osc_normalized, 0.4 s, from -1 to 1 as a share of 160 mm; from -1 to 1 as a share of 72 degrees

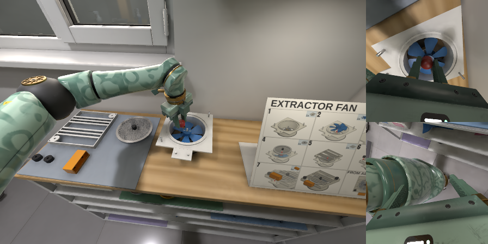R 140 -221 609, 19 52 -83, 61 -73 -31, 110. L 574 70 904, 11 -10 -99, 80 -58 14, 28. Base. Head 7 44. Camera 187 11 1285, 71 9 -70, 13 -99 0

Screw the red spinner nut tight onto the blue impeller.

[0.000, 0.000, 0.000, 0.000, 0.000, 0.000, -1.00, 0.011, -0.140, -0.041, 0.068, 0.065, 0.021, 0.98, 0.000, 0.000, 0.000, 0.000, 0.000]
